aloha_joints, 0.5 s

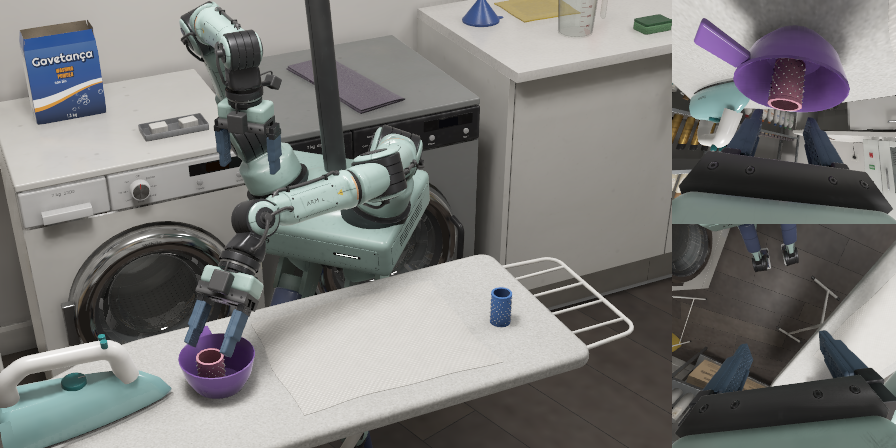R joints -46 18 0 76 -20 94 44, 297 14 1111, 0 0 -100, 0 100 0, 94. L joints 11 56 59 53 -92 50 35, 675 120 974, 75 -5 -66, 7 100 0, 58. Torso joints 271. Camera 1901 891 2002, -80 -35 -49, -39 92 -3
[0.190, 0.971, 1.022, 0.926, -1.611, 0.868, 0.611, 0.62, -0.805, 0.322, -0.004, 1.319, -0.353, 1.641, 0.773, 1.00, 0.271]

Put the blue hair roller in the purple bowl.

[0.591, 0.707, 1.183, 1.362, -1.469, 0.833, 0.623, 0.62, -0.805, 0.321, -0.004, 1.318, -0.353, 1.642, 0.773, 1.00, 0.271]
